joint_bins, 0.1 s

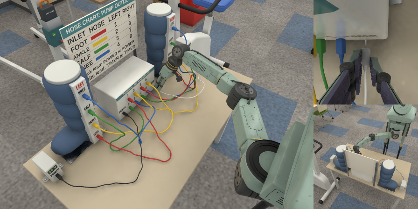R joints 68 83 -81 59 102 -80 -8, 809 -338 55, 29 33 -90, 0 -94 -34, 13. Torso joints 619. Base. Camera 323 381 913, 37 -54 -76, -81 -58 2

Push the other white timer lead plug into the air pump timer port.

126 128 128 126 128 128 127 13 128 128 128 128
